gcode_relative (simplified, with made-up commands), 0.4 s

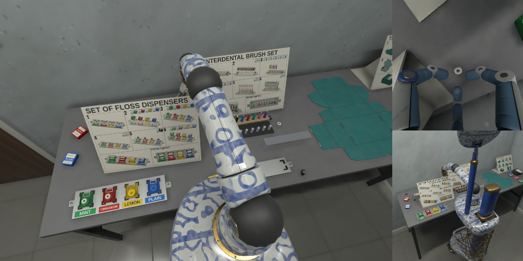R 674 54 40, 0 0 -100, 88 47 0, 34, tips 0 -27 133, 21 12 133, -21 12 133. Base. Head -10 57. Camera 10 139 799, 54 -10 -84, -17 -98 0

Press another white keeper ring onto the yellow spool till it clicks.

G91 G1 X1.1 Y-0.2 Z-5.9 A0.0 B0.0 C0.3 S27.3
M100 (thumb) 0.0 3.3 -0.7
M100 (index) -2.8 -1.5 -1.4
M100 (middle) 3.1 -1.8 -1.4
